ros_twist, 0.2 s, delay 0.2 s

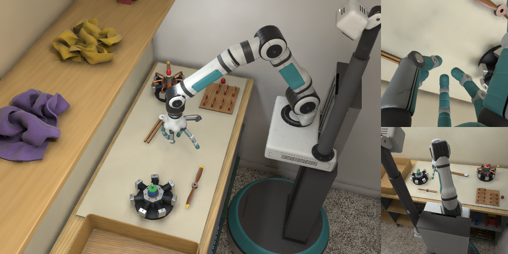R 559 230 188, 6 -3 -100, 56 83 1, 25, tips 0 -20 147, 110 -36 130, 12 16 147, -12 16 147, -37 -12 151. Base. Camera 178 1287 1487, 19 -65 -74, -96 -28 0

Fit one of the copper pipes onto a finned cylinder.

twist: {linear: {x: -0.019, y: -0.274, z: 0.001}, angular: {x: 0.07, y: -0.03, z: -0.66}}
gripper: {position: 0.024}
thumb: {thumb_x: 0.000, thumb_y: 0.000, thumb_z: 0.000}
index: {index_x: 0.000, index_y: 0.000, index_z: 0.000}
middle: {middle_x: 0.000, middle_y: 0.000, middle_z: 0.000}
ring: {ring_x: 0.000, ring_y: 0.000, ring_z: 0.000}
little: {little_x: 0.043, little_y: 0.015, little_z: -0.023}
cmd_vel: {linear: {x: 0.000, y: 0.000}, angular: {z: 0.00}}
